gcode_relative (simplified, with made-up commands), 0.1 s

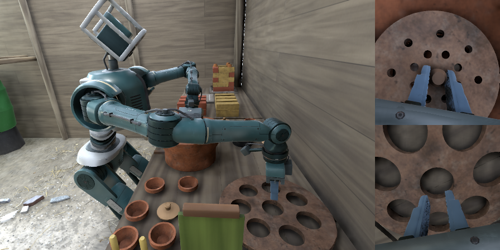R 632 -340 86, 9 -3 -100, 26 97 0, 24. L 343 -3 131, -8 -43 -90, -98 20 -1, 23. Base. Camera 429 -852 527, -10 92 -38, 99 9 -5

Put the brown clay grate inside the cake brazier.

T2 G91 G1 X-0.1 Y-0.3 Z-7.0 A0.0 B0.0 C0.0 S0.0
